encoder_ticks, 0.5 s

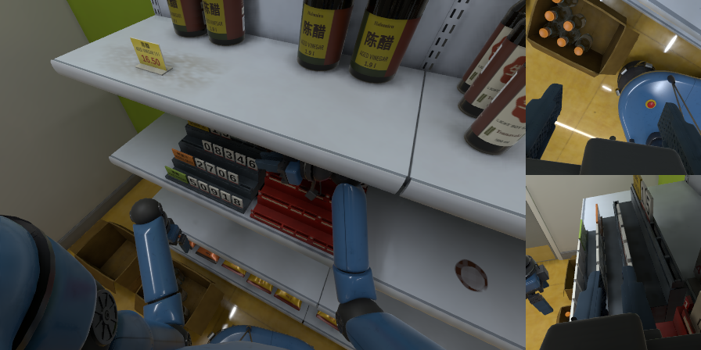R joints -17 19 113 53 -81 -40, 531 111 1083, 25 91 -33, 97 -26 3, 19. L joints 32 -5 115 0 -110 -28, 349 386 786, 0 0 -100, 7 -100 0, 94. Torso joints 636. Base. Head 13 51. Camera 104 17 1556, 62 14 -77, 22 -98 0
1849,2266,3336,2655,1129,1588,19,2417,1995,3353,2051,796,1725,94,636,0,0,2048,2192,2626

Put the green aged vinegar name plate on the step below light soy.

1664,2325,3219,2471,1219,1656,19,2417,1995,3353,2051,796,1724,94,636,0,0,2048,2192,2626
